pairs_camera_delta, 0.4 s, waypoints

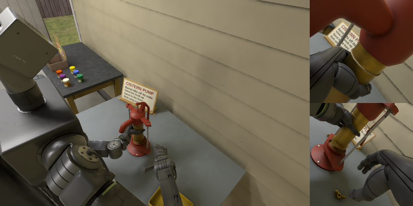R 7 268 822, -6 54 84, -5 -84 54, 44, tips 12 11 105, 20 68 106, 5 68 105, -9 34 55, -18 33 50. L -72 137 927, 90 -11 43, 40 63 -67, 31, tips 11 -18 102, 16 -67 106, 4 -58 105, -10 -64 102, -25 -80 90. Base. Camera 893, 4 -75 -66

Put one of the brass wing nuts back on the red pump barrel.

R: position x=+0 y=+0 z=-1 rotation rx=+0.1 ry=-0.1 rz=-0.1 thumb thumb_x=+0 thumb_y=+0 thumb_z=+0 index index_x=+0 index_y=+0 index_z=+0 ring ring_x=+0 ring_y=+0 ring_z=+0 little little_x=+1 little_y=+0 little_z=+0 | L: position x=-1 y=+9 z=+7 rotation rx=-0.4 ry=-0.6 rz=+0.6 grip=-15 thumb thumb_x=+6 thumb_y=-40 thumb_z=-18 index index_x=+1 index_y=+13 index_z=-1 middle middle_x=+0 middle_y=+14 middle_z=-6 ring ring_x=+0 ring_y=+6 ring_z=-1 little little_x=+2 little_y=+4 little_z=+1 | base forward=+0 left=+0 turn_left=+0.0
